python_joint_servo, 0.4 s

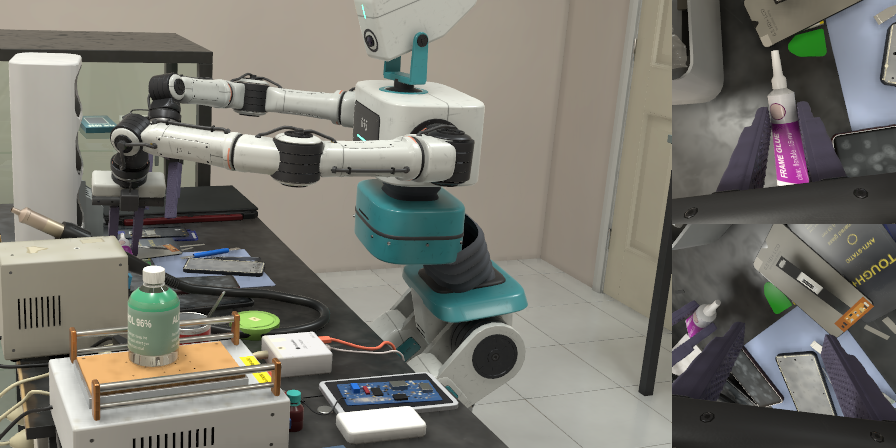R joints 91 29 -82 78 103 -75 90, 564 -47 106, 9 45 -89, -65 -65 -40, 79. L joints 92 19 -90 48 109 -79 -60, 634 95 66, 5 -38 -92, -100 -5 -4, 28. Torso joints 205. Base. Camera 663 1940 646, -23 -94 -27, -97 22 5
right.servo_j([1.592, 0.506, -1.423, 1.360, 1.790, -1.313, 1.574])
right.gripper.move(0.079)
left.servo_j([1.614, 0.327, -1.567, 0.840, 1.901, -1.376, -1.044])
left.gripper.move(0.028)
torso.move(0.205)
base.move(0.000, 0.000, 0.000)

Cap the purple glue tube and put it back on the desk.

right.servo_j([1.643, 0.290, -1.510, 1.135, 1.685, -1.544, 0.859])
left.servo_j([1.559, 0.182, -1.560, 0.556, 1.893, -1.417, -1.175])
left.gripper.move(0.024)
